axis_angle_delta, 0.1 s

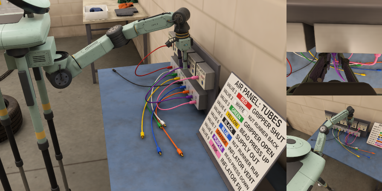R 853 -102 212, 9 0 -100, 2 -100 0, 20. Base. Camera 431 -1401 800, 14 86 -49, 98 -18 -4

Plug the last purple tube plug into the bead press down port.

position: 0.0 0.0 0.0; rotation: 0.39 0.91 0.14 0.1; gripper: 2.8
base: 0.0 0.0 0.0
